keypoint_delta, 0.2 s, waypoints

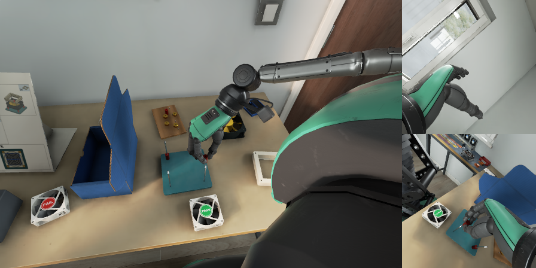R 29 429 303, 3 99 -13, -92 -2 -38, 4, tips 15 36 125, 24 55 125, 6 56 126, -10 43 57, -22 42 51. L -579 -174 -56, -56 -15 81, 77 27 58, 96, tips 15 12 123, 21 -106 124, 4 -106 125, -13 -107 122, -28 -104 102. Base. Head -39 46. Camera 568, 3 75 66, 100 -4 0

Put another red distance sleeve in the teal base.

R502508497496501497504501499t500510497i499496498m500494497r500499501l501500501 L500500501500500500500500500 B500500500
